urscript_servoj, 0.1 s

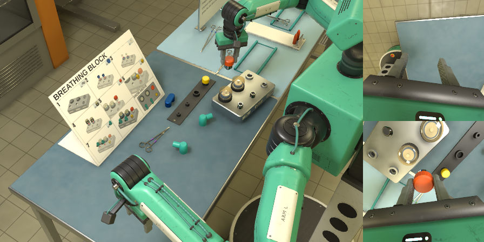R joints 86 31 -80 112 -90 99 115, 506 -82 160, 1 0 -100, 57 82 1, 39. L joints 93 117 -82 118 94 -100 -92, 274 624 182, -1 -1 -100, 100 -8 -1, 62. Torso joints 630. Base. Camera -156 938 1158, 44 -50 -75, -75 -66 0
servoj([1.5082, 0.5472, -1.3921, 1.9577, -1.5760, 1.7212, 2.0051]) # right
rq_move(165) # right
servoj([1.6195, 2.0356, -1.4254, 2.0664, 1.6478, -1.7529, -1.6136]) # left
rq_move(110) # left
set_torso([0.630])
set_base([0.000, 0.000, 0.0000])

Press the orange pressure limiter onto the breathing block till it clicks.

servoj([1.4925, 0.6713, -1.3778, 2.0866, -1.5569, 1.7265, 2.0112]) # right
rq_move(252) # right
set_base([0.000, 0.000, -0.0004])
